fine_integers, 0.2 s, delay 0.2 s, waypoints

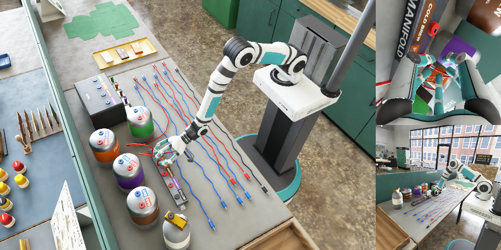R 769 5 85, 89 0 -45, 41 -43 81, 37, tips 0 -26 147, 24 -7 147, 16 21 147, -15 23 148, -26 -4 147. Base. Camera 1007 745 1285, -30 -56 -78, -88 48 0
76930,526,8521,19311,12258,11848,3719,0,-2611,14693,2395,-747,14680,1609,2057,14696,-1495,2315,14750,-2610,-439,14668,0,0,0

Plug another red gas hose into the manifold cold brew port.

74236,576,10152,19229,12191,11940,7434,0,-4611,14593,4163,-1377,14680,2628,3640,14651,-2621,3652,14647,-4310,-1439,14668,1,17,6
